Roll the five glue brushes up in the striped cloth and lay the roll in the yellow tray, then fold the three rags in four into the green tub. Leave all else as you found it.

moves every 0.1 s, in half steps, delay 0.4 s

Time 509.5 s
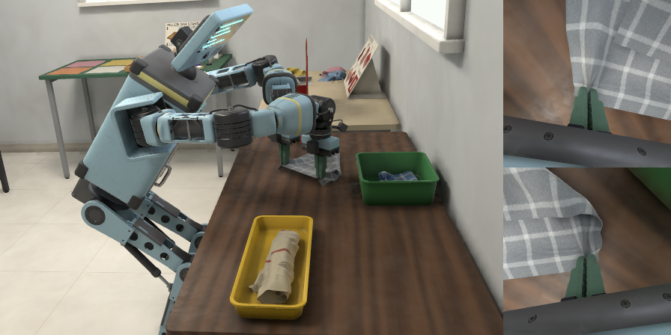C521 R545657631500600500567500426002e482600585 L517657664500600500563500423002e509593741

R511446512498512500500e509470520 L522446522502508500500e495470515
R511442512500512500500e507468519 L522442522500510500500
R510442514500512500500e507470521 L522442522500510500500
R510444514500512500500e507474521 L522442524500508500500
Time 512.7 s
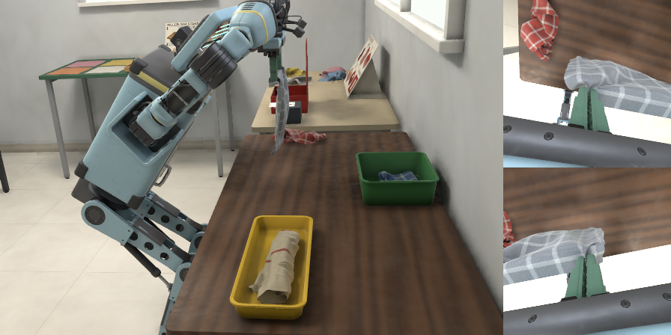C521 R512584655500600500489500401002e472560598 L517584698500600500488500401002e499563765

hold
hold
hold
hold
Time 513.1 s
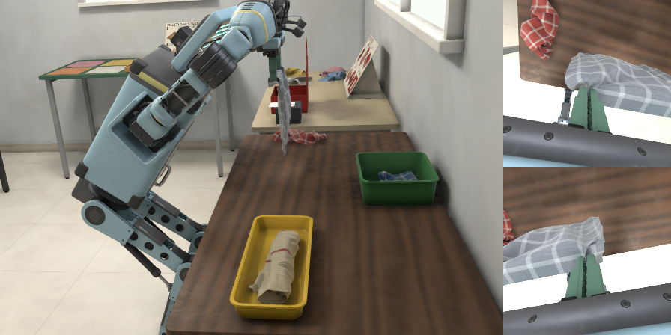C521 R512584656500600500489500401002e472560597 L516584698500600500488500401002e499563765

hold
hold
hold
hold
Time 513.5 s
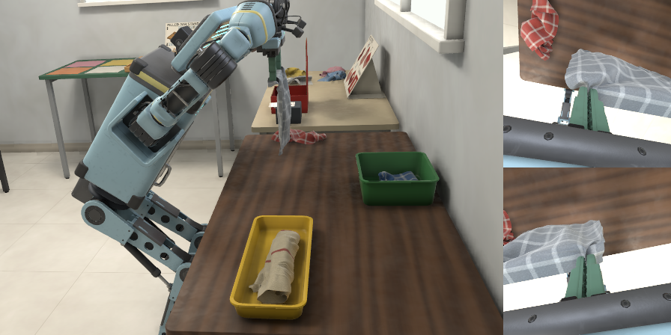C521 R512584656500600500489500401002e472560597 L516584698500600500488500401002e499563765

hold
hold
hold
hold
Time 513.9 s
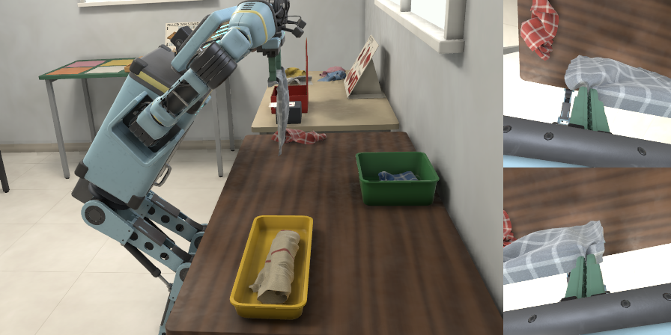C521 R512584656500600500489500401002e472560597 L516584698500600500488500401002e499563765

hold
hold
hold
hold
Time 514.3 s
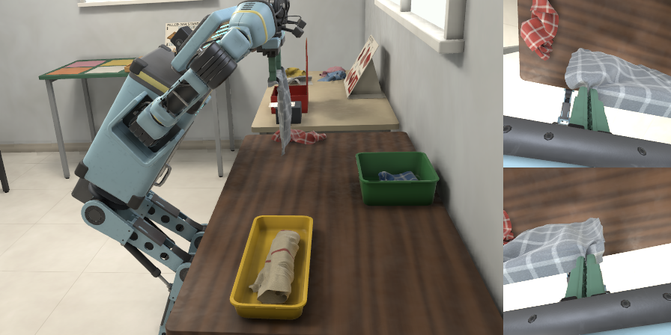C521 R512584656500600500489500401002e472560597 L516584698500600500488500401002e499563765

hold
hold
hold
hold
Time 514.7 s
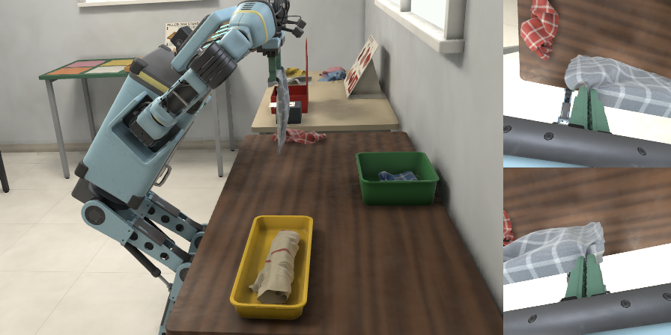C521 R512584656500600500489500401002e472560597 L516584698500600500488500401002e499563765

hold
hold
hold
hold
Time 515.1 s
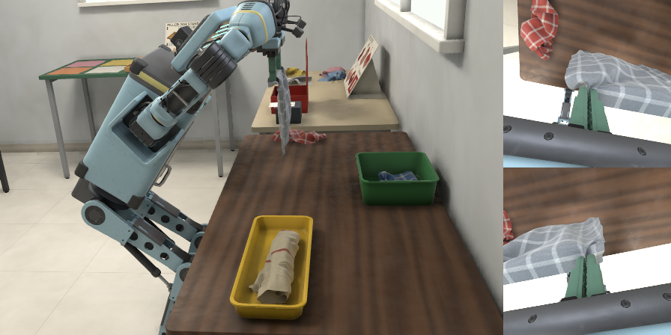C521 R512584656500600500489500401002e472560597 L516584698500600500488500401002e499563765

hold
hold
hold
hold
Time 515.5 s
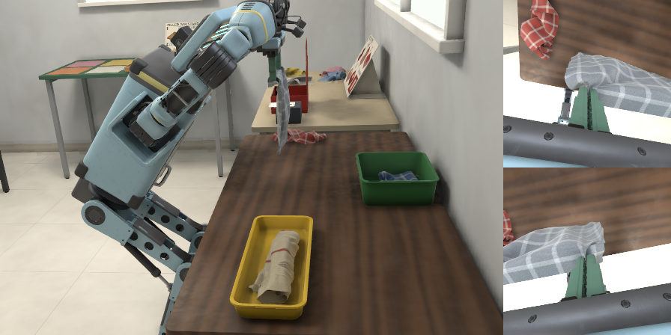C521 R512584656500600500489500401002e472560597 L516584698500600500488500401002e499563765

hold
hold
hold
hold
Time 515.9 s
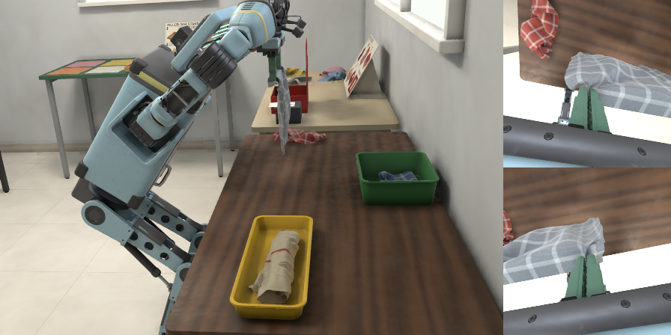C521 R512584656500600500489500401002e472560597 L516584698500600500488500401002e499563765

hold
hold
hold
hold
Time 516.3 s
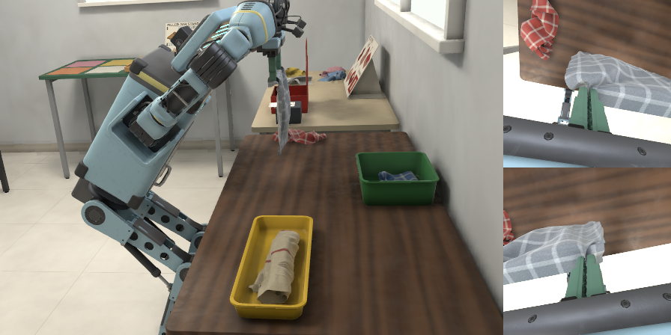C521 R512584656500600500489500401002e472560597 L516584698500600500488500401002e499563765

R495512497500500500500 L496512501500498500500
R491524498502500500500 L492524502498498500500e502506518
R485538499506500501500 L488538501496498499500
R484546502506500501500e493520469 L488548501494498499500
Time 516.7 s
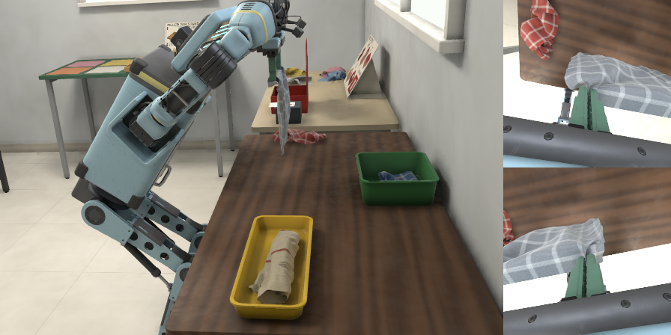C521 R512584656500600500489500401002e472560597 L516584698500600500488500401002e499563765

R488552501504500501500e494518473 L490554500494500501500
R492554500 L494556499
R501556498 L502556500
R512554497 L512554499
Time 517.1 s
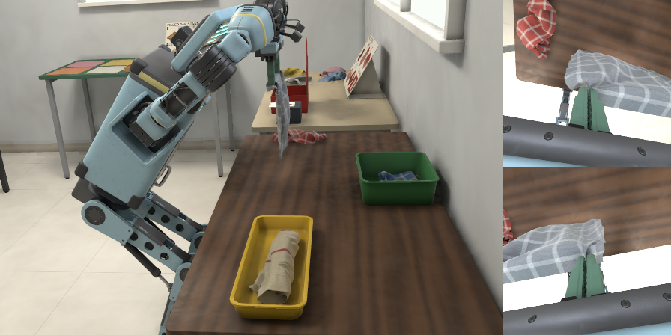C521 R510589656500600503488503401002e471563594 L515588698500600498489498401002e499564768

R526548496 L524546496
R534542494 L534542496
R539538493 L540540497
R542536494 L542536496
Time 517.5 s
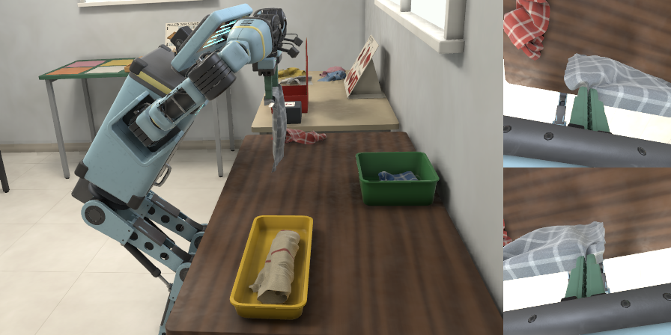C521 R508600656500600505488505401002e471567590 L514599698500600495488495401002e502570773

R542534494 L542534496e508514490
R544534494 L542534496
R544534494e512512507 L542534496
R544534494 L544536496
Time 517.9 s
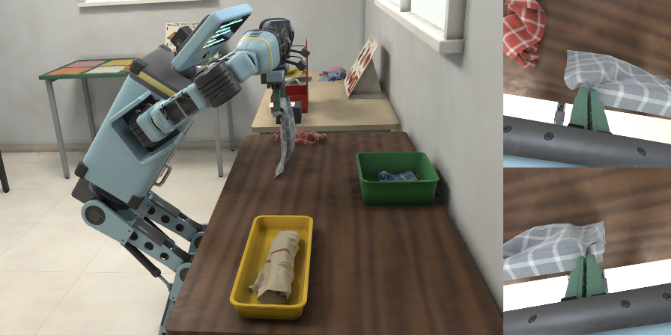C521 R515609655500600505488505401002e475572589 L520608697499600495489495401002e505576773

R543534492500500498500 L544534496
R543534492 L544534496
R541534492 L544534496
R544534494 L542536496
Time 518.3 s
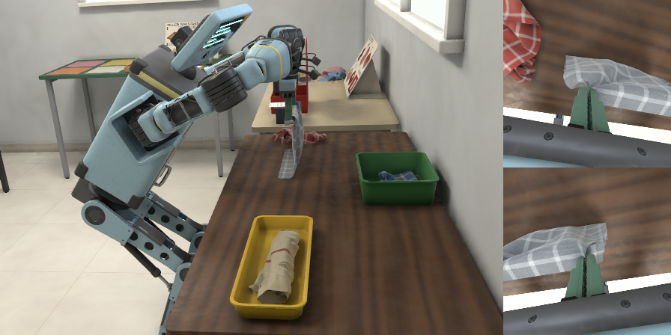C521 R524616654500600505488505401002e478575591 L529616696499600495489495401002e507579771

R544534494 L542534496
R543534492 L542534496
R543534492 L544534496
R545534491500500500500e517514521 L544534496e504512474
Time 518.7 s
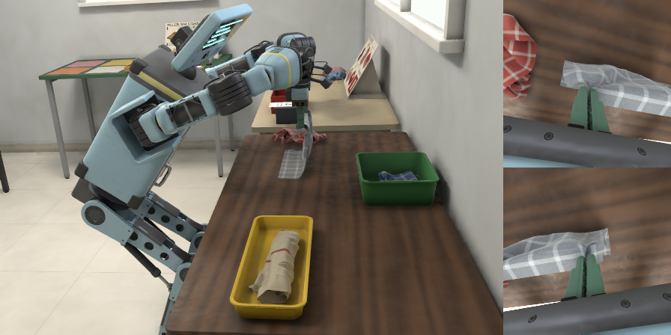C521 R533623653500600505488505401002e482579594 L539623695499600495488494401002e509584768

R544534494 L545534498
R541532492 L543532498
R535528494 L534528498
R527522494 L526520498
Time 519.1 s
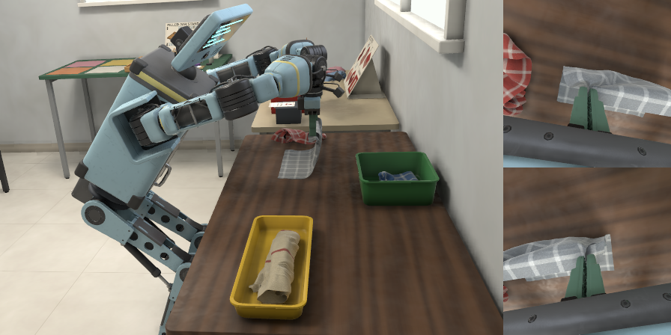C521 R542630652500600505488505401002e486584597 L548630694499600494488494401002e510589763

L515510501
R503504497 L504504501502500500500
hold
hold
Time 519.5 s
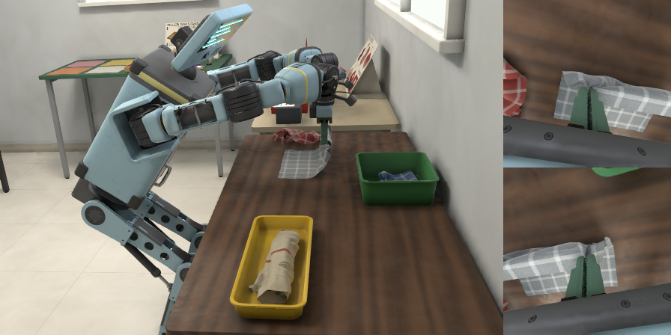C521 R551637651500600505488505401002e489587602 L556636693499600494489494401002e511592758

hold
R491502498 L492502502
R482502500 L482504504502498500500
R471504501 L470504505
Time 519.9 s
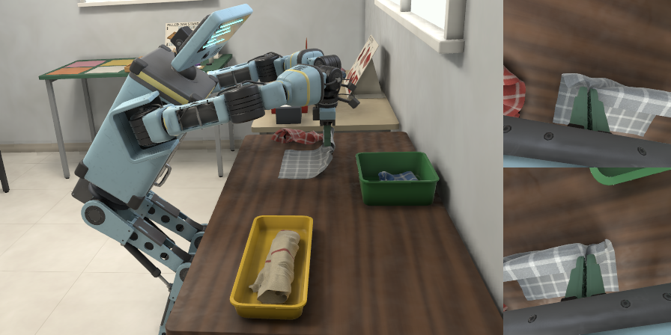C521 R552638651500600505488505401002e490588603 L558637693499600495488495401002e511593757

R462506503498500500500 L462506505502500500500
R457506502496500501500 L458508504502500500500
R457508502e485488479 L458508504
R459512501e485490479 L458512504
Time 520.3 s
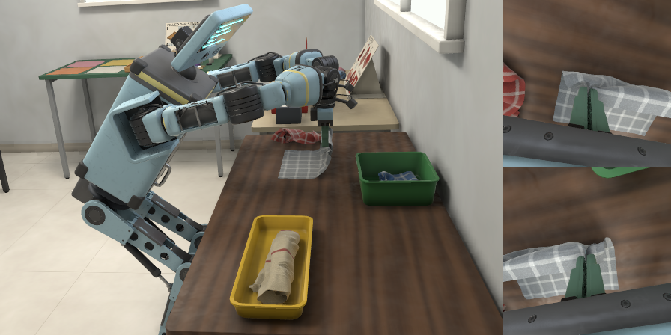C521 R550638651500600505488505401002e489588601 L555638693500600495489495401002e511593758

R460516503e487500478 L458516504e501496520
R460520503 L460522503502500501500
R462522503 L462522503
R464524504 L464526504
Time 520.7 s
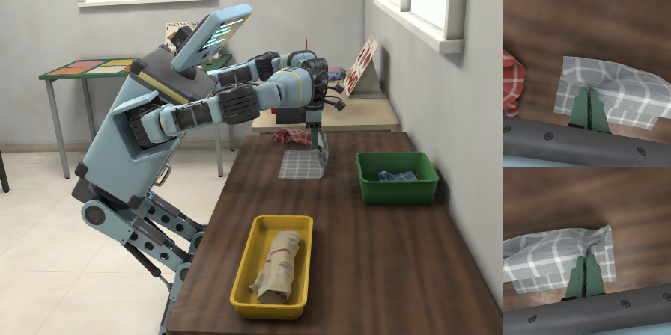C521 R541640652500600504488504401002e487587597 L546639694500600496489496401002e511593764

R464526504 L464526504
R466528504 L464526504
R468528503 L468526503
R468530503 L470530503
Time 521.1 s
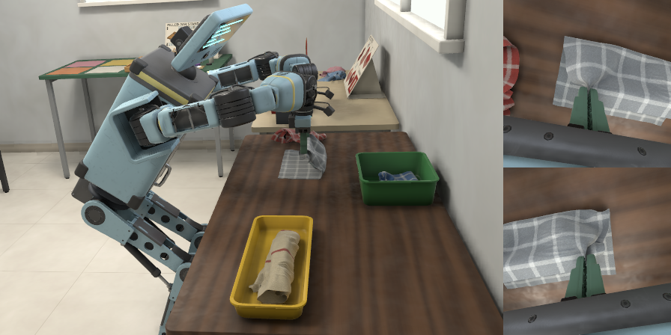C521 R533645653500600504488504401002e484588592 L538644694500600497489497401002e511593768

R470532503 L470532503
R472532503 L472532505
R474532504e497504497 L474532504e498506511
R482528502e499504496 L482530502e501506504
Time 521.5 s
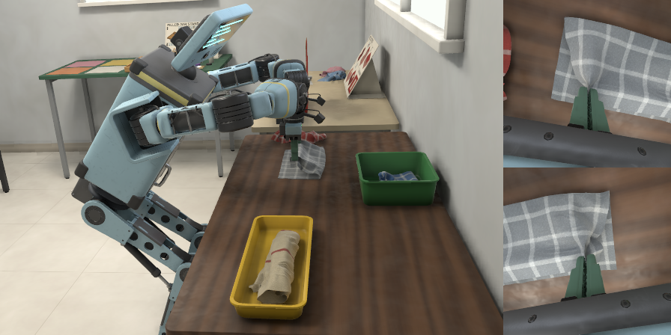C521 R526651654500600504488504401002e482590589 L531650695500600497489497401002e511596772

R492520500 L490522500
R498512500
L500504500
hold
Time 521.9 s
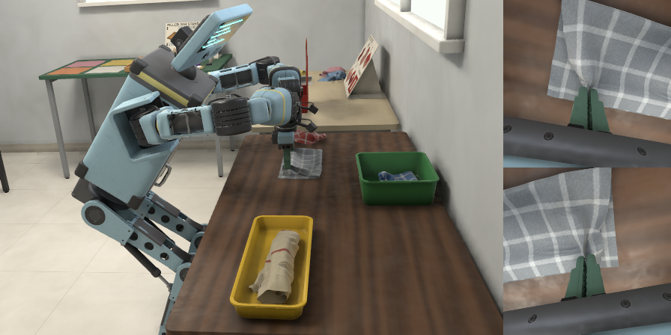C521 R520658654500600503488503401002e482592586 L525657696500600497489497401002e511598774

hold
hold
R499500496500500500534 L501500504500500500534
R498500492 L500500508
R498500490 L500500510
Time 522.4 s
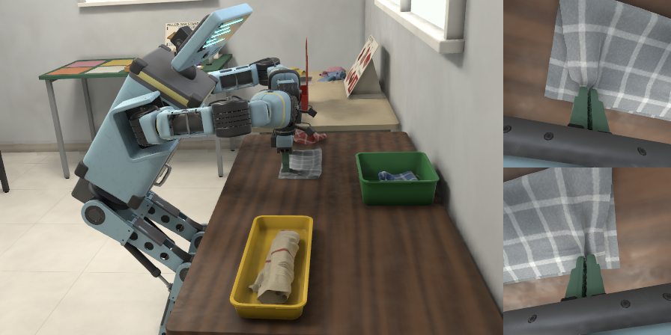C521 R519660655500600504488504401002e482594586 L524659696500600497489497401002e511600774

R500500490 L502500510
R500500490 L502500510
R500498492 L500498508
R499488494 L499488504
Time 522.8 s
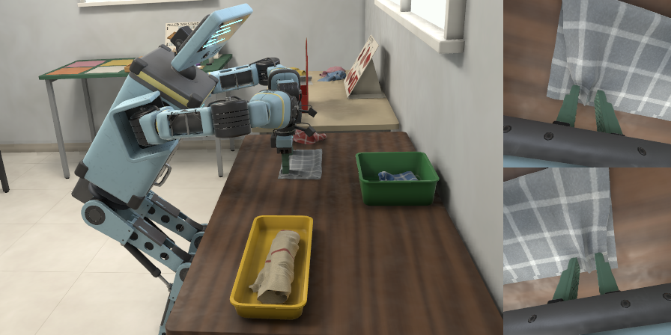C521 R519660653500600504488504401031e481594586 L524659697500600497489497401031e511600775

R500476498 L500476502
R500460498 L500460502
R500448498 L500448502
R500442498 L500442502
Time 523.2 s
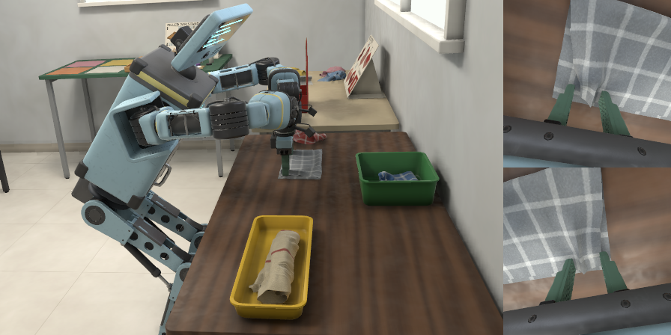C521 R519659652500600504488504401036e480594584 L524659699499600497489497401036e511600777

R500446498e493470504 L500446502
R500468500 L500466500
hold
R500500500
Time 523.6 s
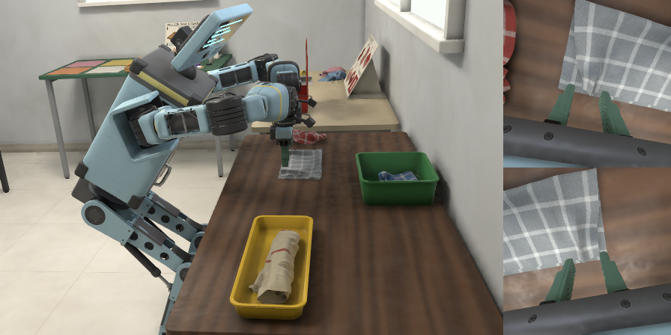C521 R519650651500600504488504401036e479591584 L524650699500600497489497401036e510596777

hold
L500500500
B501498500
B503493500
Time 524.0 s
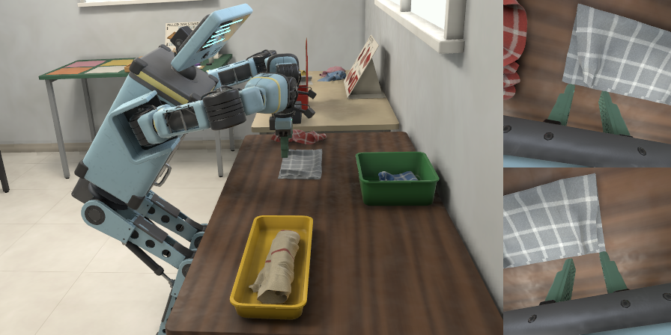C521 R519644651500600504488504401036e478587584 L524644700500600497489497401036e510593777

B506488500
B509483500
B511479499
B512475499
B514471499
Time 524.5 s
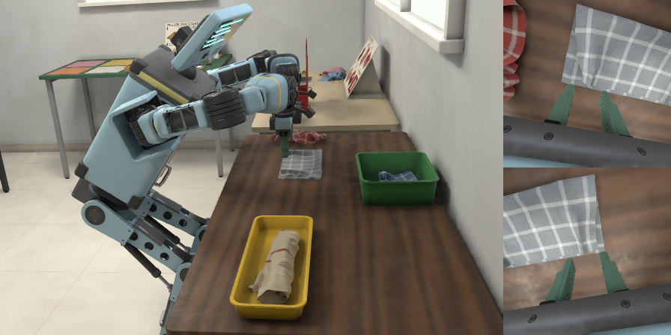C521 R519644650500600503488503401036e478587583 L525644699500600497489497401036e510593776

B516468500
B517466500
B518464499
B518463499
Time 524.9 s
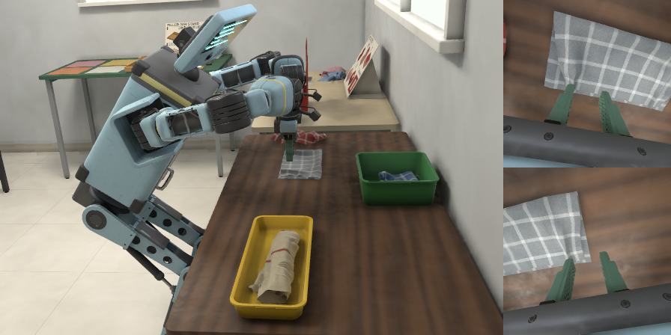C521 R522644641500600503488503401036e481587573 L528644689500600497489497401036e514593767

B518463499
B518463499
B518464499
B517465500
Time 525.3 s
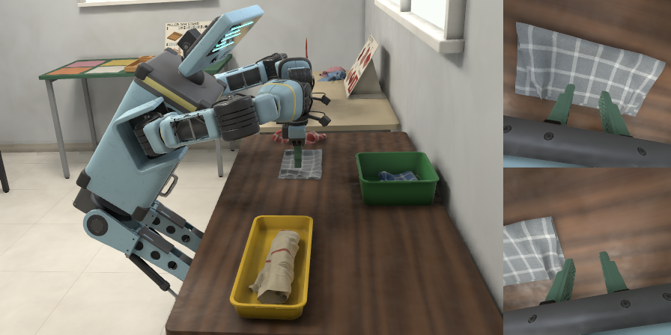C521 R528644625500600504488504401036e487587558 L534644674500600497489497401036e519593751

B517467500
B515470499
B513473499
B511477500
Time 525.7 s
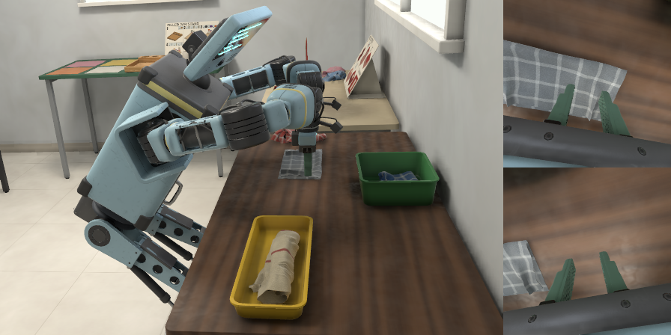C521 R534644608500600504488504401036e492587541 L540644656500600497488497401036e526593734

B510481500
B508485499
B505490499
hold
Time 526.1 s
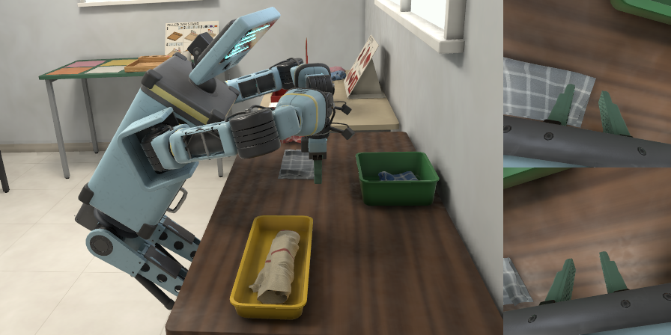C521 R539644594500600504487504401036e497587527 L545644642499600497488497401036e531593720

hold
hold
hold
hold
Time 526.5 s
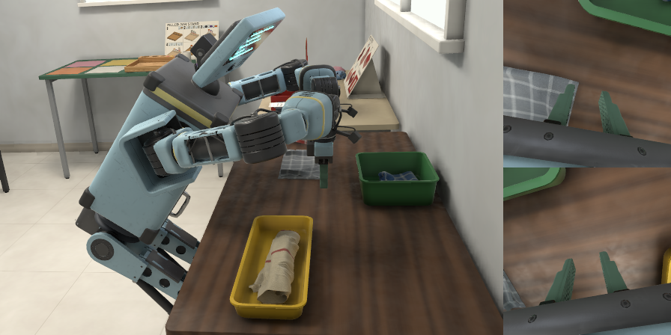C521 R542644586500600504487504401036e500587520 L548644635499600498488497401036e534593713

R512490507500494500500 L488500509
R525476521500486500500 L473500523500500498500
R541462533498478499500 L457502535501500496500
R552454539498474499500 L444502542501500496500
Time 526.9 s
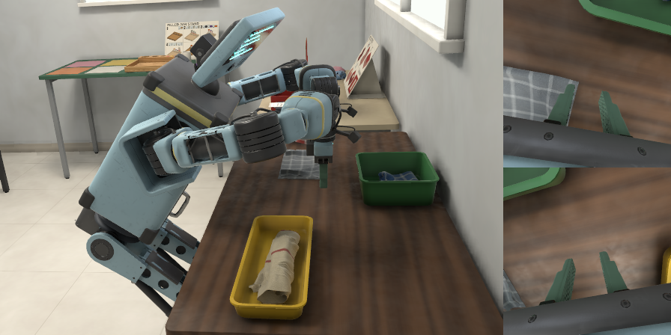C521 R542644587500600504487504401036e500587520 L548644635500600497488497401036e534593713

R557450540498472500500 L439502547501500496500
R557450542498470499500 L440502549501500496500e482492547
R557450542498470499500 L439502547501500496500e482490543
R555452540498472499500 L441502545501500496500e482492537
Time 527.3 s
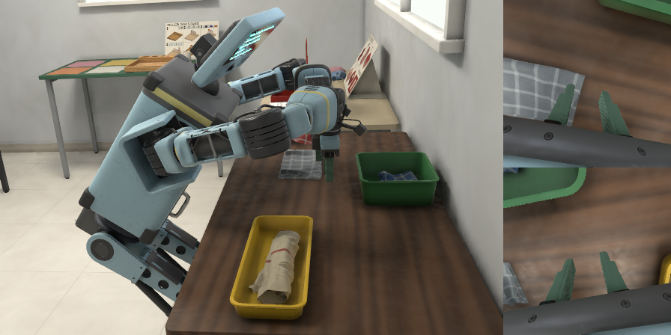C521 R547639590500600503497503400036e503585525 L542644639501600498488498401036e533592718

R545462533498476499500 L453500536e485492530
R532472523498482499500 L465500527502500500500
R517486512 L481502515502498500500
hold
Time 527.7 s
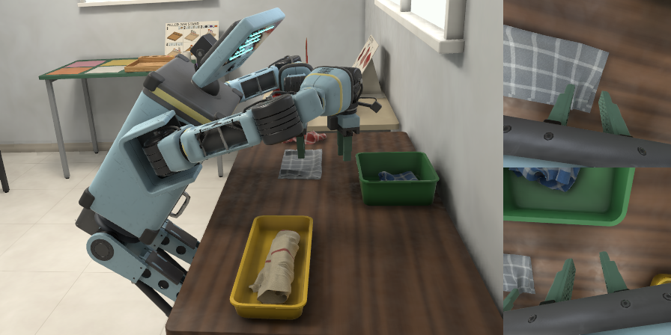C521 R559628599500600501519501402036e511582539 L529644649505600498488499401036e529591728

R502500500
hold
R500500500500498500509 L502498500500502500509
R504502499501494498500 L512492499500508500500
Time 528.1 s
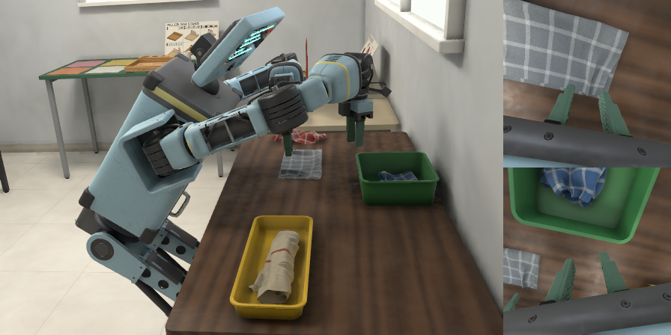C521 R566622605500600500531500405036e514580550 L521645655507600499488500401036e526590733

R507502496501492498500 L524484496500516500500
R511504493501486496500 L536476496502524500500
R513506493501482494500 L546470495504532499500
R515508492501480494500 L552466494502534501500
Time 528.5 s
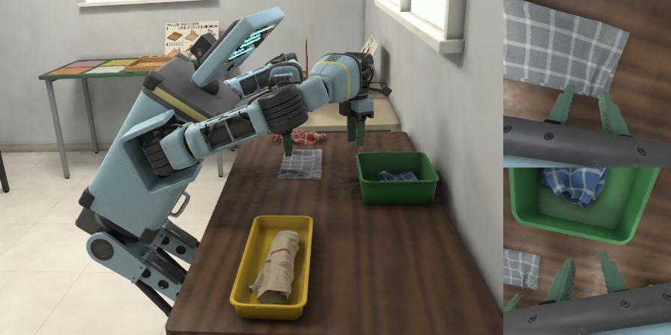C521 R566622605500600500532500405037e514580550 L521645655507600499488500401040e526590733

R517508492501478494500 L552468494502534501500
R519510493503478493500 L553472491502536500500
R519510495503478495500e499504496 L553478488501536498500
R519510495501476496500 L553484488501534498500
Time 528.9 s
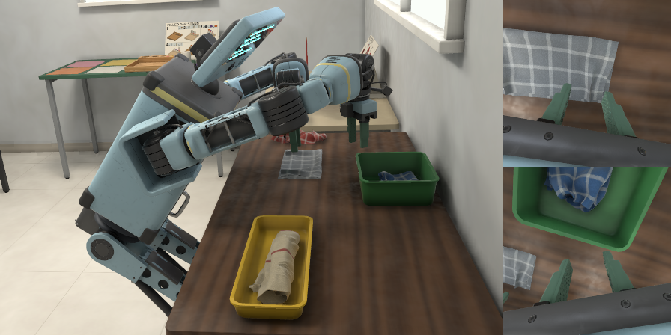C521 R569623604503600501541500409045e514581549 L529640655507600499471501404045e526589733

R516508498499474496500 L552490486500534498500
R516508498501474498500 L552494484498534499500e507504486
R518510498501474498500 L551496482498536499500e508504482
R518512498501474498500 L551498480497536497500e509504477
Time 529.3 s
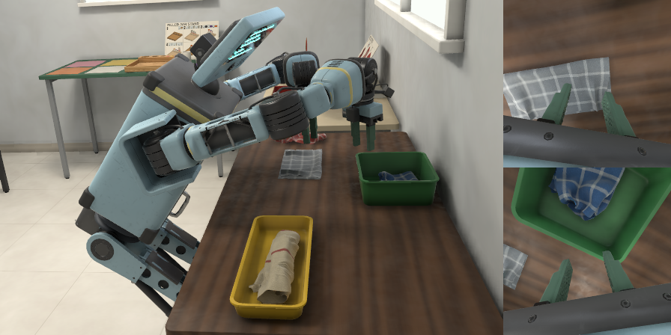C521 R572625602507600503555499417045e514582547 L540633653506600499447502415045e528589730

R518512500501474498500 L551498482497534497500
R518510500501472498500 L553498481498534499500
R518512500500472498500 L553498481498536499500
R518512500500474498500 L551500480499536496500
